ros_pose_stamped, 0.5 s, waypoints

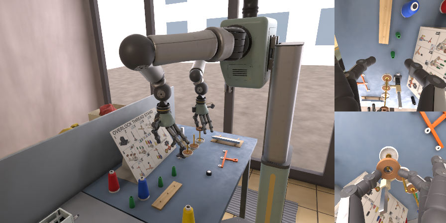R 318 -83 176, 3 2 -100, -87 50 -1, 31, tips 0 -26 144, 23 82 144, 0 23 145, -23 78 145. L 322 298 247, 0 -1 -100, 100 1 0, 56, tips 0 37 145, 23 -102 129, 0 -36 147, -23 -102 129. Base. Camera -169 1039 701, 51 -80 -33, -85 -52 -5
right_pose: {position: {x: 0.3180, y: -0.0828, z: 0.1760}, orientation: {x: -0.501, y: 0.865, z: 0.001, w: 0.015}}
right_gripper: {position: 0.0306}
right_thumb: {thumb_x: 0.0000, thumb_y: -0.0257, thumb_z: 0.1436}
right_index: {index_x: 0.0230, index_y: 0.0819, index_z: 0.1437}
right_middle: {middle_x: 0.0000, middle_y: 0.0226, middle_z: 0.1452}
right_ring: {ring_x: -0.0230, ring_y: 0.0777, ring_z: 0.1454}
left_pose: {position: {x: 0.3215, y: 0.2984, z: 0.2465}, orientation: {x: 0.704, y: 0.710, z: -0.003, w: 0.001}}
left_gripper: {position: 0.0560}
left_thumb: {thumb_x: 0.0000, thumb_y: 0.0375, thumb_z: 0.1447}
left_index: {index_x: 0.0230, index_y: -0.1023, index_z: 0.1295}
left_middle: {middle_x: 0.0000, middle_y: -0.0362, middle_z: 0.1468}
left_ring: {ring_x: -0.0230, ring_y: -0.1024, ring_z: 0.1294}
base: {forward: 0.0000, left: 0.0000, turn_left: 0.000}

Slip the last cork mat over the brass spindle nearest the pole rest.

right_pose: {position: {x: 0.3194, y: -0.0828, z: 0.1130}, orientation: {x: -0.500, y: 0.866, z: 0.009, w: 0.026}}
right_gripper: {position: 0.0159}
right_thumb: {thumb_x: 0.0000, thumb_y: -0.0053, thumb_z: 0.1359}
right_index: {index_x: 0.0230, index_y: 0.0822, index_z: 0.1436}
right_middle: {middle_x: 0.0000, middle_y: -0.0079, middle_z: 0.1310}
right_ring: {ring_x: -0.0230, ring_y: 0.0776, ring_z: 0.1455}
left_pose: {position: {x: 0.3214, y: 0.2973, z: 0.2469}, orientation: {x: 0.704, y: 0.710, z: -0.003, w: 0.000}}
left_gripper: {position: 0.0565}
left_thumb: {thumb_x: 0.0000, thumb_y: 0.0378, thumb_z: 0.1444}
left_index: {index_x: 0.0230, index_y: -0.1025, index_z: 0.1294}
left_middle: {middle_x: 0.0000, middle_y: -0.0361, middle_z: 0.1468}
left_ring: {ring_x: -0.0230, ring_y: -0.1021, ring_z: 0.1300}
